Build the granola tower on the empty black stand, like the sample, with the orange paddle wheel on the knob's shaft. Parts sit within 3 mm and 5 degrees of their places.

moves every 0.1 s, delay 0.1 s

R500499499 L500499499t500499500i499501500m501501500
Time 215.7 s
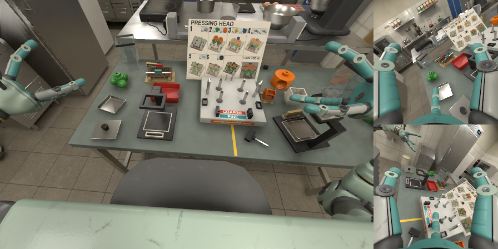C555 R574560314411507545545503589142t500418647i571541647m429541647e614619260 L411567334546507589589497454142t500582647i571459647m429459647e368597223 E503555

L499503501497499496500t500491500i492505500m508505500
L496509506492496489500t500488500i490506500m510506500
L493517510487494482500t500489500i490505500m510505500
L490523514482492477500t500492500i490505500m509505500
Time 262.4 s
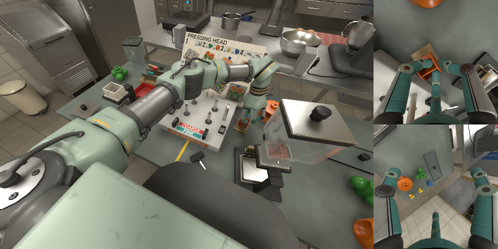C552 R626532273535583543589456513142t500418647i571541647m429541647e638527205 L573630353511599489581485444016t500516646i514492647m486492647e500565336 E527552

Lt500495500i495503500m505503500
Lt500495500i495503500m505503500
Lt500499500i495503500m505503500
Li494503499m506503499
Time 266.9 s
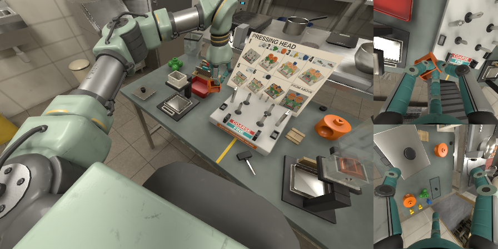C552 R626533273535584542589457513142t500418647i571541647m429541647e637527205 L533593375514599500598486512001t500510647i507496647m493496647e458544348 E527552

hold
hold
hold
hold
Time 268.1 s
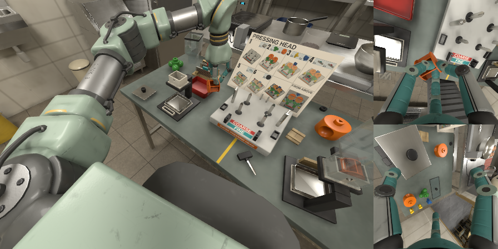C552 R626532273535583543589456513142t500418647i571541647m429541647e638527205 L532591375514599501598486513001t500510647i507496647m493496647e459544348 E527552

L462471519499478502500
L453471524499474502500
L447474527500472502500
L443480530500471501500
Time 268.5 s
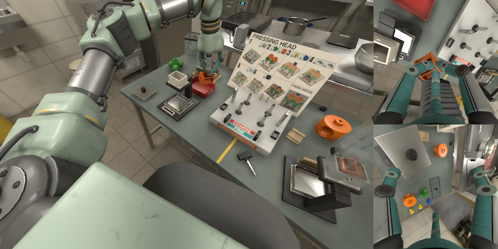C552 R626532273535583543589456513142t500418647i571541647m429541647e638527205 L523584380513599503593487533001t500510647i507496647m493496647e453539347 E527552

L442485530501471501500
L444489529500472501500
L449494526501475501500
L458501522501480501500
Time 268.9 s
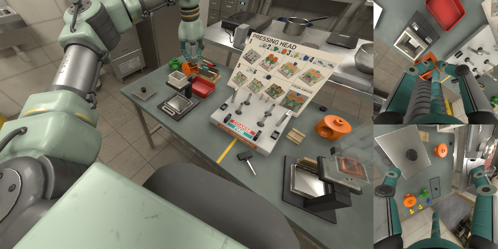C552 R626532273535583543589456513142t500418647i571541647m429541647e638527205 L505578390510599507579488560001t500510647i507496647m493496647e443536346 E527552

L468510516501486500500
L480516509500492500500t500483491i484513488
L490517504
L496511501
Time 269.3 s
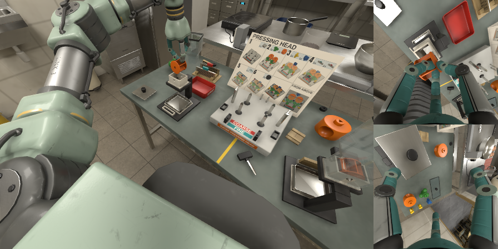C552 R626532273535583543589456513142t500418647i571541647m429541647e638527205 L494580396508599509566488574001t500510647i507496647m493496647e437537345 E527552

hold
hold
Lt500483490m516514487
hold
hold
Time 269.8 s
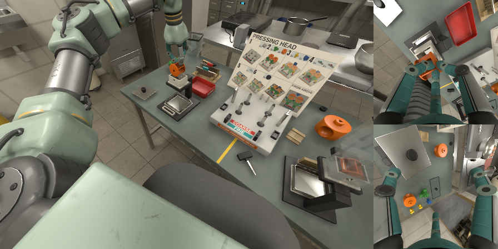C552 R626532273535583543589456513142t500418647i571541647m429541647e638527205 L493583397508599509565488575001t500509647i507496647m493496647e436539346 E527552

hold
L500499499
hold
L501499498
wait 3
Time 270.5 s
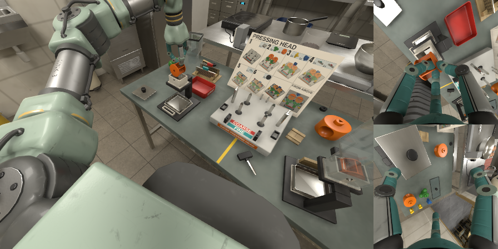C552 R626532273535583543589456513142t500418647i571541647m429541647e638527205 L493584397508599509565488575001t500509647i507496647m493496647e436539346 E527552

hold
L499499499
L499500500500500501500
L499502500
L499504500
L499506499
L499506499
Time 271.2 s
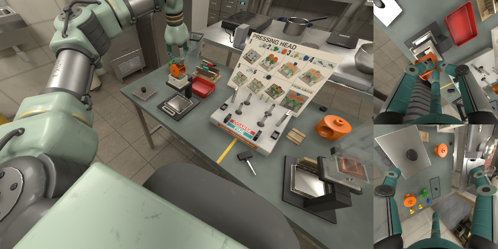C552 R626532273535583543589456513142t500418647i571541647m429541647e638527205 L493584397507599509566489575001t500509647i507496647m493496647e437539346 E527552

L499506499
L499506499
L499507498
L499507498
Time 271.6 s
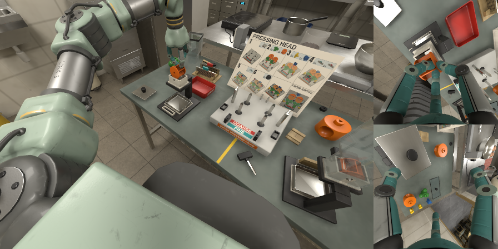C552 R626532273535583543589456513142t500418647i571541647m429541647e638527205 L493587397507599509566489575001t500509647i507496647m493496647e437540346 E527552

L499507499
L499506499
L499506499
L499506499
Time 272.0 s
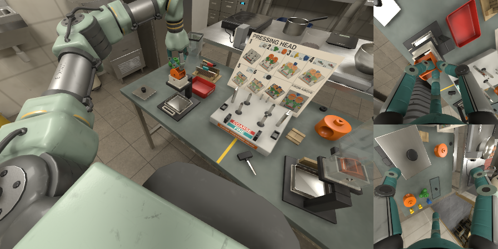C552 R626532273535583543589456513142t500418647i571541647m429541647e638527205 L493589397507599509566489575001t500509647i507496647m493496647e436542346 E527552

L499507499
L499507499
L499507499
L499507499
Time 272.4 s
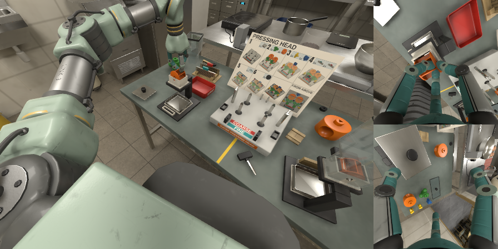C552 R626532273535583543589456513142t500418647i571541647m429541647e638527205 L493592397507599509566489575001t500509647i507496647m493496647e436544346 E527552

L499506499
L499506499
L499506499
hold
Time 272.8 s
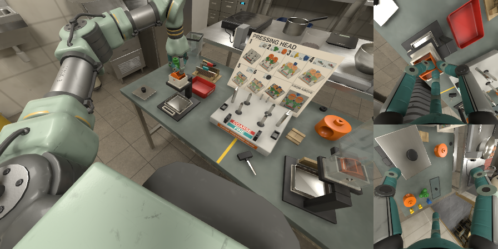C552 R626532273535583543589456513142t500418647i571541647m429541647e638527205 L493594397507599509566489575001t500509647i507496647m493496647e435545346 E527552

hold
Li485514488m515514488
hold
hold
Lt500491495i492507495m508507495
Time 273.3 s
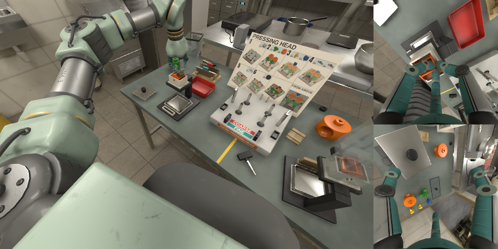C552 R626532273535583543589456513142t500418647i571541647m429541647e638527205 L493595397507599509566489575001t500510647i507496647m493496647e435546347 E527552

Lt500499500i499500500m501500500
L499499499t500501500i501499500m499499500
L499498499t500503500i503499500m498499500
Lt500504499i504498499m497499499
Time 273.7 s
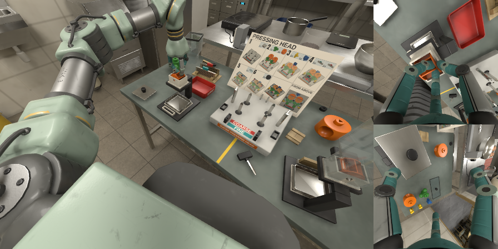C552 R626532273535583543589456513142t500418647i571541647m429541647e638527205 L493595397507599509566489575005t500511647i508495647m491495647e435546347 E527552

L499496499t500505499i506497499m495497499
L499489499i506497500m494497500
L500481499t500501500i503499500m496498500
L500474499m499499500
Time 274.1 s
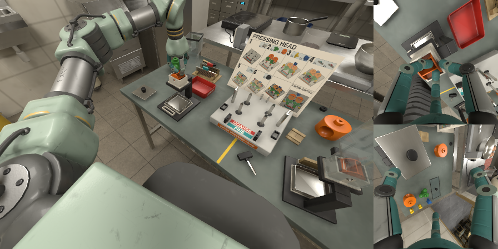C552 R626532273535583543589456513142t500418647i571541647m429541647e638527205 L493594397507599509566489575016t500516646i513492646m486492646e435545346 E527552

L500471499
L499477499
hold
hold
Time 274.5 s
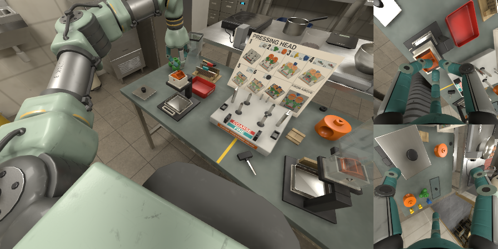C552 R626532273535583543589456513142t500418647i571541647m429541647e638527205 L493586397507599509566489575016t500516646i514492646m486492646e436540346 E527552

hold
hold
L507500490500503501500t500509500i508496500m493496500
L516502480500507501500t500518500i515491500m485492500e506506502
L528504465500512502500t500525500i521488500m479488500
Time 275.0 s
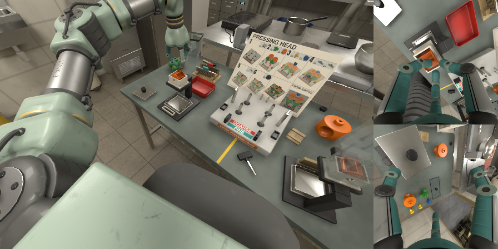C552 R626532273535583543589456513142t500418647i571541647m429541647e638527205 L494586396507599508566489574023t500520646i517491646m484490646e437540346 E527552

L538506455500515502500t500526500i524486500m476486500
L546508445499519502500i517490500m483490500
L551509439499521503500
L553510435499522503500
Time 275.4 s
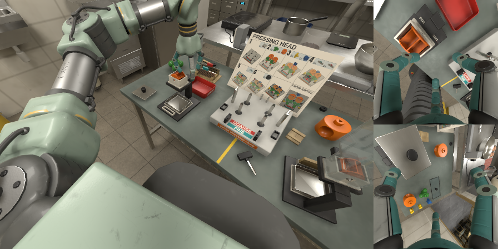C552 R626532273535583543589456513142t500418647i571541647m429541647e638527205 L506588382506600507578491562078t500548647i540477646m460477647e439541347 E527552

L554510434499522503500
L554511434499523502500
L554511435499523502500
L554513435498523502500
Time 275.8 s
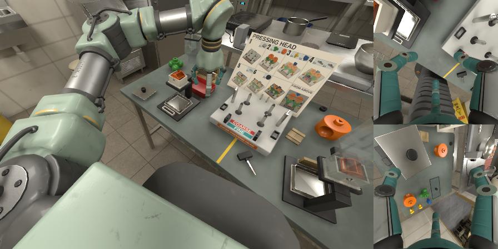C552 R626532273535583543589456513142t500418647i571541647m429541647e638527205 L523592362504600505591494541082t500549646i542476646m458476647e450542348 E527552

L553516436498523502500e558511497
L552522437498523502500e558518495
L550530439499523502500e558521492
L547539443499522501500e555527490
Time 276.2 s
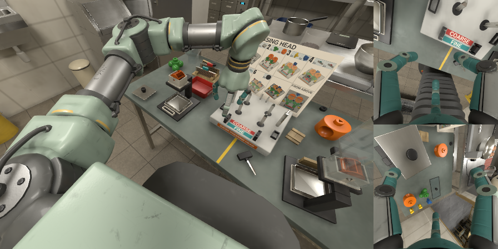C552 R626533273535583543589456513142t500418647i571541647m429541647e638527205 L540598342502600503598497517082t500549646i542476646m458476647e467545348 E527552

L543548447499522501500e553531487
L537554453498522501500e547535486
L532557459498521501500e543539484
L526554467498519501500
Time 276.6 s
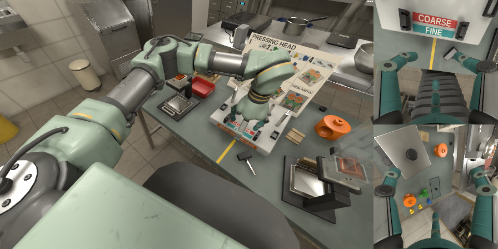C552 R626533273535583543589456513142t500418647i571541647m429541647e638527205 L554613326501600501600499493082t500549646i542476646m458476647e483553344 E527552

L520549474499516500500
L513541482499511500500
L507533489
L503521494
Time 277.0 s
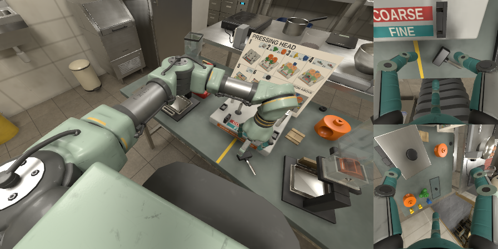C552 R626533273535583543589456513142t500418647i571541647m429541647e638527205 L560629318500600500597500477082t500549646i542476646m458476647e493564340 E527552

hold
hold
hold
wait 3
L498498501
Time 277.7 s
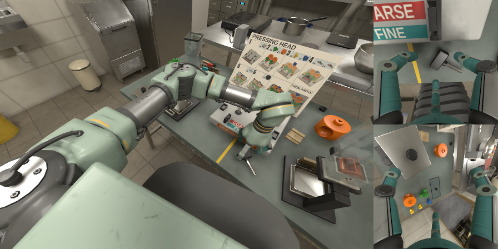C552 R626533273535583543589456513142t500418647i571541647m429541647e638527205 L561633317500600499597500476082t500549646i542476646m458476647e494568339 E527552

hold
hold
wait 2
L498505500
L498512500501501500500
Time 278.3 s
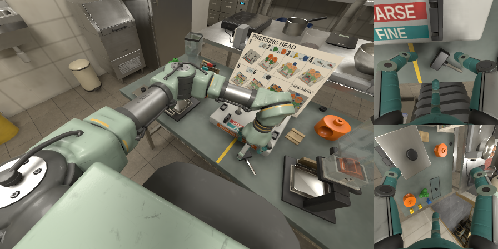C552 R626533273535583543589456513142t500418647i571541647m429541647e638527205 L561633318500600499597500476082t500549646i542476646m458476647e494568339 E527552

L498519500
L498522500
L499520499
L499516500
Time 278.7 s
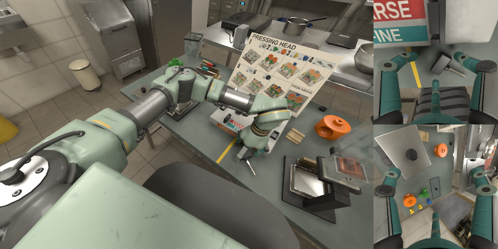C552 R626533273535583543589456513142t500418647i571541647m429541647e638527205 L561638318500600500597500475082t500549646i542476646m458476647e494570338 E527552

hold
hold
hold
L498499499
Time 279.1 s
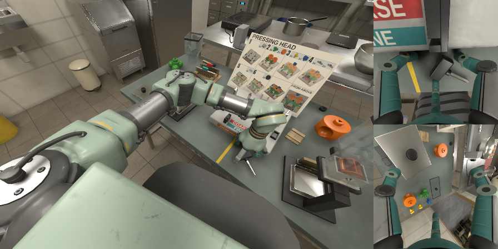C552 R626533273535583543589456513142t500418647i571541647m429541647e638527205 L561642318500600500597500475082t500549646i542476646m458476647e494573338 E527552

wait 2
Lt500495500i496502500m504503500
hold
Lt500495500i496503500m504503500
Lt500495500i496503500m504502500
Lt500495500i496502500m504502500
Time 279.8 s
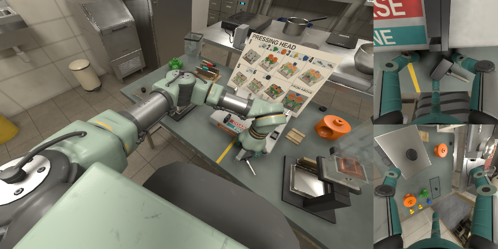C552 R626533273535583543589456513142t500418647i571541647m429541647e638527205 L561642318500600500597500475074t500545647i539477646m461478647e494573338 E527552

Lt500495500i496502500m505502500
Lt500501500i496502500m500501500
Lt500501500i496502500m499500500
Li496502500
Li496502500
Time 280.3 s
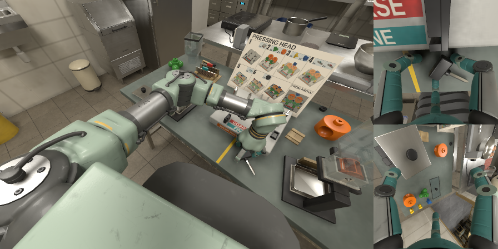C552 R626533273535583543589456513142t500418647i571541647m429541647e638527205 L561642318500600500597500475067t500543647i533481646m463478647e494573338 E527552

Li496502500
Li496502500
Li496502500
Li496502500
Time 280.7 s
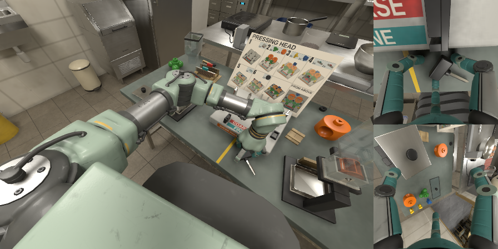C552 R626533273535583543589456513142t500418647i571541647m429541647e638527205 L561642318500600500597500475064t500543647i529483646m462478647e494573338 E527552

Li496502500
Li496503500
Li496503500
Li496503500
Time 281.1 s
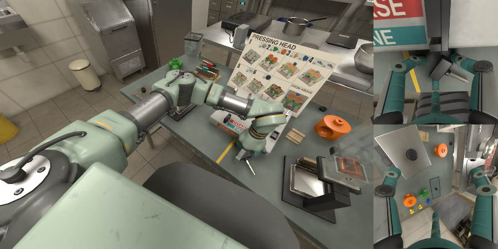C552 R626533273535583543589456513142t500418647i571541647m429541647e638527205 L561642318500600500597500475061t500543647i525486646m462478647e494573338 E527552

Li496502500
Li496502500
Li496502500
Li496502500
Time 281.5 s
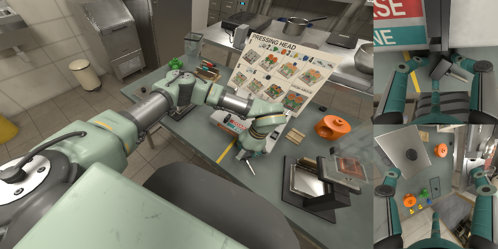C552 R626533273535583543589456513142t500418647i571541647m429541647e638527205 L561642318500600500597500475057t500543647i520488646m462478647e494573338 E527552

Li496502500
Li496502500
Li496502500
Li496503500
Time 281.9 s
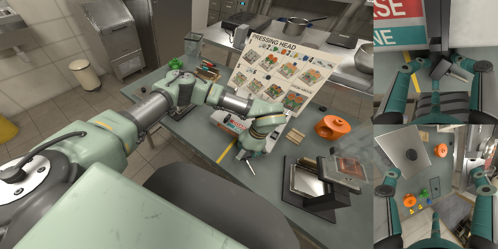C552 R626533273535583543589456513142t500418647i571541647m429541647e638527205 L561642318500600500597500475054t500543647i516491647m462478647e494573338 E527552

Li496503500
Li496503500
Li495502500
Li495502500
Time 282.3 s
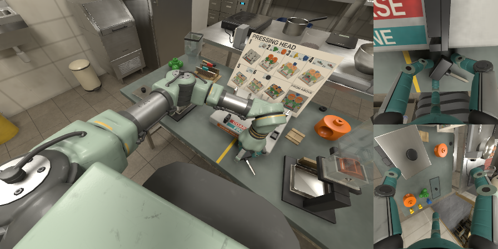C552 R626533273535583543589456513142t500418647i571541647m429541647e638527205 L561642318500600500597500475050t500543647i511494647m462478647e494573338 E527552

Li495502500
Li495503500
Li499501500
Lt500489498i488507492m514508497
